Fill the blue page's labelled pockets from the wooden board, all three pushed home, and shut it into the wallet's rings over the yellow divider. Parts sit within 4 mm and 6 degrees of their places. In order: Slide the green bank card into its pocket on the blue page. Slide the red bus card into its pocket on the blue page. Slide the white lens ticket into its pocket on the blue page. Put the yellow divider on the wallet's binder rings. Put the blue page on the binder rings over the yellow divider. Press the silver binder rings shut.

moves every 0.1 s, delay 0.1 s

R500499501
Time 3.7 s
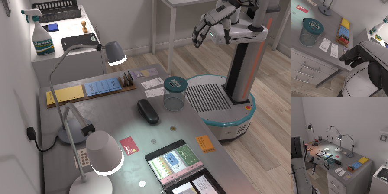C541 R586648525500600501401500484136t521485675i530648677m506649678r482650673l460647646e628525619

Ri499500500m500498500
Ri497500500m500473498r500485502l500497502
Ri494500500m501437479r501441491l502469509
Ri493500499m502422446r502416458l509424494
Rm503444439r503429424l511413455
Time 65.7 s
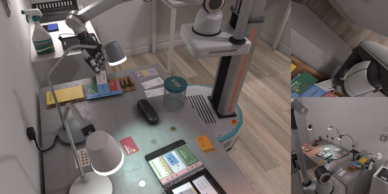C541 R434692525551544426496587549000t522557677i524574678m509564590r485560580l469559573e504597570

hold
Rt500509497m500501499r500501499
hold
R501499499
R501499498
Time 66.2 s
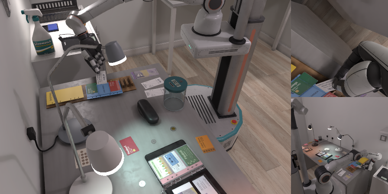C541 R434692525550544425496587549000t521557676i523574678m509564589r486561579l469559572e504597570

R502499497
R502499497
R502499498
R503499500
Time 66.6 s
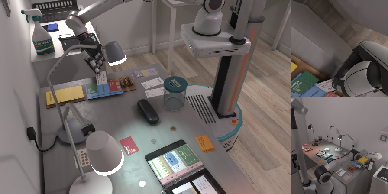C541 R435692524550544426496587549000t521557676i523574678m509564589r486561579l469559572e504596570

hold
hold
R500499500500498500500
R499499498500496500500
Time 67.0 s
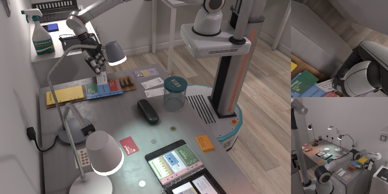C541 R435692524551544426496587549000t521557676i523574678m509564589r486561579l469559572e504596570

R498499497500495500500
R498499497500495500500t500506498i501493498
R499499498500497501500t500502499i500498499
R500499499501499501500t500499500i500501500
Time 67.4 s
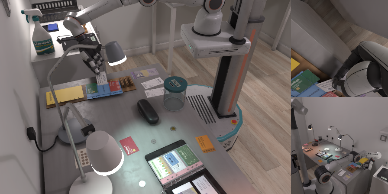C541 R434692523556544430492587549000t521556676i523574679m509564589r486561579l469559572e504602568

R501499499504500502500t500499500
R502500498508501503500t500498500i500502500
R502501496511501503500t500497500i500502500
R502502496512500504500t500494500i498510500m500499502r500499502l500499502
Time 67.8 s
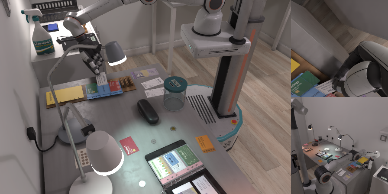C541 R434693522554553434490581558000t521554676i523576679m509564589r486561579l469559572e505598565

R502503495511500504500t500494500m500496506r501496504
R503502496509500503500t500496500i499506500m500499505r500497509l501497507
R502502497t500499500m500499510r500499506l501499505
R501501498r500500504l502497505
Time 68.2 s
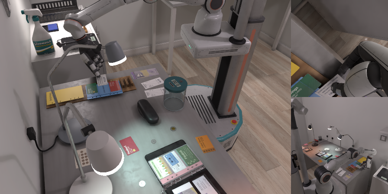C541 R435695521551563442487573567003t521549676i522584679m509562598r486557587l469557579e506595561

Rm500500504r500500503l501498504
R502499500500500500500m500500503l501498504
Rm499500503r500500503
R501499500r500500503l500501502
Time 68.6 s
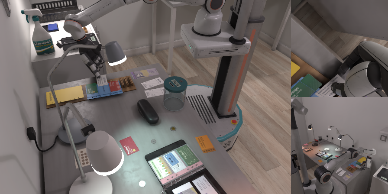C541 R435695520551563442487573567002t521549676i522584678m509562602r486557590l470554583e506595560

Rm500500503r500500503
R501499501l500501502
R500499504m500500502
R499499506r500500501
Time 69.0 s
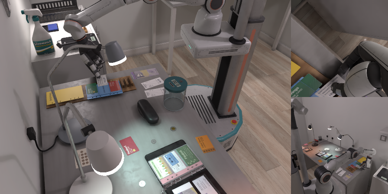C541 R435695521551563442487573567002t521549676i522584678m509562605r486557593l470555585e506596560

R499499508
R499499507
R500499505
hold
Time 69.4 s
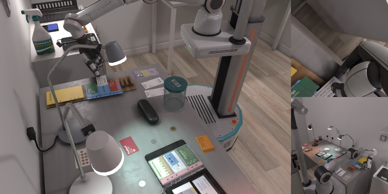C541 R434695523551563442487573567002t521549676i522583678m509562606r486557594l470555585e506596562

hold
hold
R507498503
R512498505
R510498502
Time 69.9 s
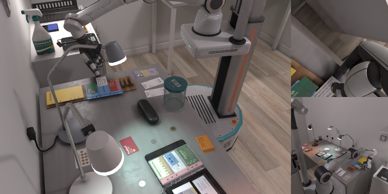C541 R436695524551563442487573567002t521549676i522584678m509562606r486557594l470555585e507591562

R505498497
R503498493
R503497491
R504497489
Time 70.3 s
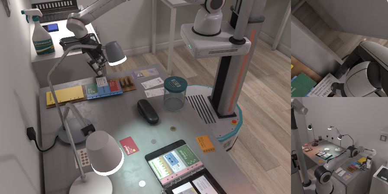C541 R438695522551563442487573567003t521549676i522584679m509562606r486557594l470555585e508590561

R504498489
R503499494
hold
hold
